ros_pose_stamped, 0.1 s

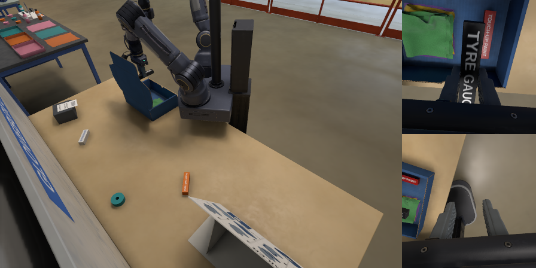R 445 -307 1147, 0 0 -100, -17 -98 0, 38. L 429 -39 990, 0 0 -100, 83 -56 0, 23. Base. Camera -198 1098 1675, 18 -69 -70, -98 -19 -6
right_pose: {position: {x: 0.4454, y: -0.3073, z: 1.1473}, orientation: {x: -0.996, y: 0.087, z: 0.002, w: 0.001}}
right_gripper: {position: 0.0377}
left_pose: {position: {x: 0.4286, y: -0.0394, z: 0.9900}, orientation: {x: -0.884, y: -0.467, z: -0.001, w: 0.001}}
left_gripper: {position: 0.0231}
base: {forward: 0.0000, left: 0.0000, turn_left: 0.000}

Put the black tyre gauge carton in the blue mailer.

right_pose: {position: {x: 0.4455, y: -0.3072, z: 1.1472}, orientation: {x: -0.996, y: 0.087, z: 0.002, w: 0.000}}
left_pose: {position: {x: 0.4334, y: -0.0346, z: 0.9673}, orientation: {x: -0.885, y: -0.466, z: -0.002, w: 0.000}}
left_gripper: {position: 0.0137}
base: {forward: 0.0001, left: 0.0001, turn_left: 0.000}
